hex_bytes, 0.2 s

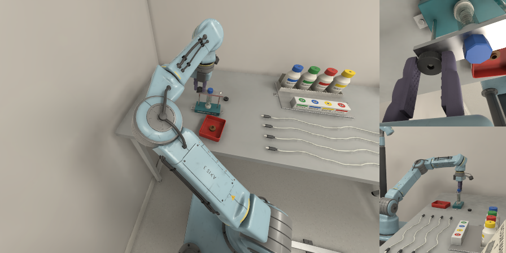R 55 365 484, 0 100 0, 94 0 -35, 24. Camera 490, 0 79 61, 100 0 0

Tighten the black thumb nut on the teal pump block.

7FC80880080080080074F
